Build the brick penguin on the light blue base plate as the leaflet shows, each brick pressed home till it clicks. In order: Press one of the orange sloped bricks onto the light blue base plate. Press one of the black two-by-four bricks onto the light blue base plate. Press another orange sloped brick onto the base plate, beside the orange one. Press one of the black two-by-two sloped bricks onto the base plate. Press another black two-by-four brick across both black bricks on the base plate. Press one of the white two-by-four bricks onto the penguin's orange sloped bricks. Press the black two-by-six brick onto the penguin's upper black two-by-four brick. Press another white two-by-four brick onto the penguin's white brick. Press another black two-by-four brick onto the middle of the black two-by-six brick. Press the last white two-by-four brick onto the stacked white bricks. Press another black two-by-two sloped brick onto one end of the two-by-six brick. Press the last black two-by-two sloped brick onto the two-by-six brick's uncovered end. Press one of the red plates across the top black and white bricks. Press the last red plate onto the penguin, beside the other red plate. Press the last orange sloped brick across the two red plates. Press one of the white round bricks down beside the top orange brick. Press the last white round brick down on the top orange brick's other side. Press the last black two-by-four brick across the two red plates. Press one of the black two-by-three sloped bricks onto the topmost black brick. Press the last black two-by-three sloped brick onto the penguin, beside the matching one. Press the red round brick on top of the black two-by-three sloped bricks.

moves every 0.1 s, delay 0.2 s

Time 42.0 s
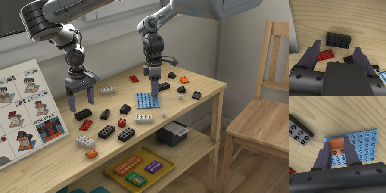C528 R504673587500600499506499400031e554576634 L431667549501600500571500570078e425562486

R500503501 L500514500500500500460
R500503500 L499509500501500500460
R500503500 L500506500501500500460
R500505500e497499499 L500504500
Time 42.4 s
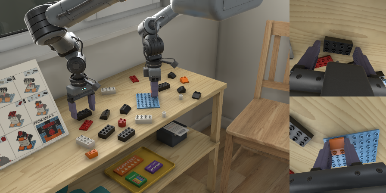C528 R504674587500600499506499400031e554576634 L431676550501600499571500570078e426566488

R500508500 L500501500500500500460
L500501500500500500490
R501505500 L500501500500500500490
L500501500500500500490
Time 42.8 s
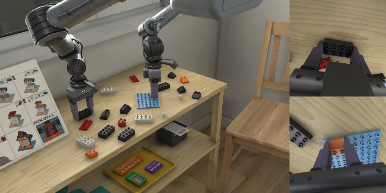C528 R504676587500600499506499400031e553576634 L431677550501600500571499570063e427567488

hold
hold
L500501499
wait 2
R501503500
R501501500500500500510
R501500500
hold
R500500500
R500498500 L501499500500501500500
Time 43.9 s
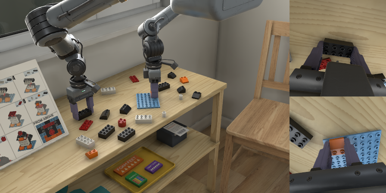C528 R504676587500600499506499400031e554576634 L431677550501600500571499570063e427567488

R500486500500499500500 L505490501500508500500
R502475502500494500505 L510481505500517500500e494487504
R511477513500478500500 L523480513500530500500
R522484524500462500500 L537484520499541500500
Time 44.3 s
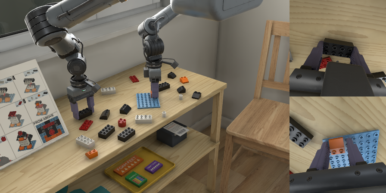C528 R504675587500600499506499400041e554575634 L432676550501600500573499568063e426566488

R531489531500456500500 L547488523499545500500
R532492533500455500500e527474525 L550490524500546500500
R531495534500455500500 L549491523500546500500
R532496535500454500500 L548492523499546500500e509498543
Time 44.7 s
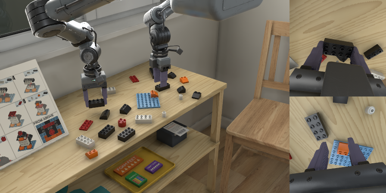C528 R511666594500600499546500411046e561566644 L444668556501600499597500524063e426563496

R534498535501454500500 L549494524499545499500e512497546
R533499534500454500500 L550496525500545499500e517498547
R531502532500454500500 L548498524500546500500
R528505529500457500500 L546500522500546500500
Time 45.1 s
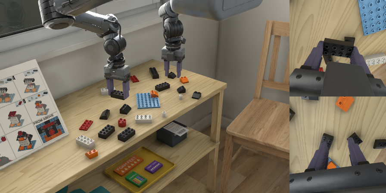C528 R526663609500600500592500462046e576555653 L467664566500600499589500453063e430562515

R520509520500467500500 L541507520500545500500
R510513511500478500500 L533514516500542500500
R503509504500489500500 L518519508500526500500
R500503500 L505520503
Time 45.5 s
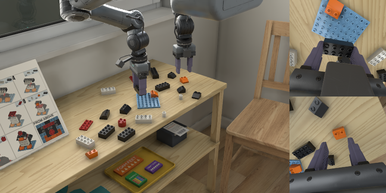C528 R540665623500600500595500531046e589549655 L490665577499600499528499404063e441562534

L500512500
R500500500501500500500 L500503499500500500500
L499500500
hold
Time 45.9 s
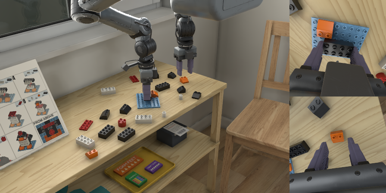C528 R541668624500600500591500541046e589550655 L495672579499600499505499400063e447566538

R500502500e497499500 L500501500
R500510500e494503499 L502503501
R499518501 L503505501500499500500
R500519500 L502504500
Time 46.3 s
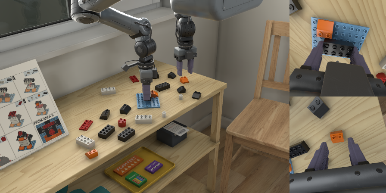C528 R541668624500600500591500541046e589550655 L495672579499600499505499400063e447566538

R500514500500500500460 L500503500
R500510500500500500460 L500502500
R499506500500500500460 L500503500
R500503500 L500507500e502500502
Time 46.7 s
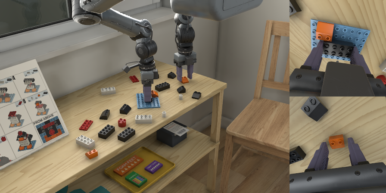C528 R541675624501600500591499541046e586554654 L496674579499600499506499400063e448567538

R500501500500500500460 L500512500
R501500500500500500469 L500512500
R501500500
hold
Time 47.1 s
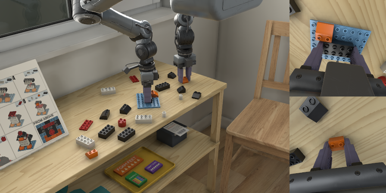C528 R541677624501600500591499541031e586555654 L496675579499600499506499400063e449567539

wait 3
L500505500
L500501500501500500510
hold
L500500500
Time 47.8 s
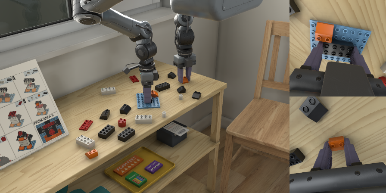C528 R541677624501600500591499540030e586555654 L496675579499600499506499400063e449567539

hold
hold
hold
R500499499500499500500 L500498500
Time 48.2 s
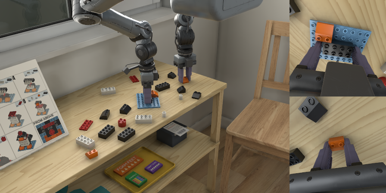C528 R541677624501600500591499540030e586555654 L496675579499600499506499400073e449567539

R498490496500495500500 L499486499500498500500
R493481490500490500500 L496474494500495500474
R483481476500481500500 L484476475500487500500
R474485459500473500500e458499494 L473484455499478500500
R468489449500471500500e447502488 L467490443499475500500
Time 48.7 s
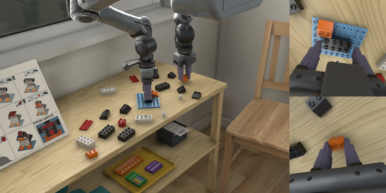C528 R541674622500600500589499546030e585553654 L496671578499600499508499400073e445564537

R469492450500471499500e444505482 L467494443500476500500
R470494451500472499500e444506477 L468496444500477500500
R470495451500472500500e446505472 L468498444500478500500
R469496450500471500500e448504467 L468499443500478500500
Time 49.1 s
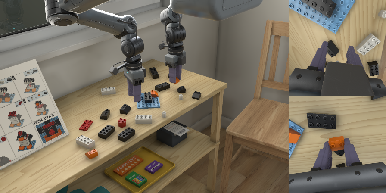C528 R528667605500600501564499577030e563553650 L483664559500600499539499408047e430561515

R470499451500471500500e451505463 L469501445500477500500
R474504457500472500500 L471503449500478500500
R479509466500474500500 L475505455500480500500e503486444
R488515481500484500500 L483510470500484500500
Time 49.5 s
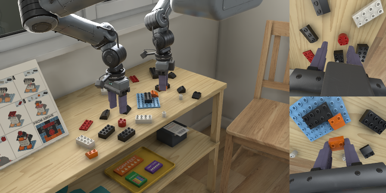C528 R512665581500600501519499598030e539556636 L466663531500600499572500431047e422556485

R497518495 L491513486500490500500
R501511503 L498510496
R501503502 L500503500500499500500
hold
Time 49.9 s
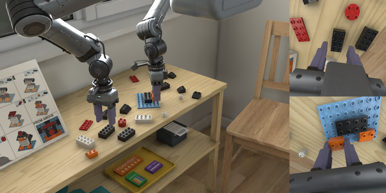C528 R506672571501600501493499600030e531559626 L458667517500600499587500450047e423553468

L499500500
R500500500
R499502500
R497505500
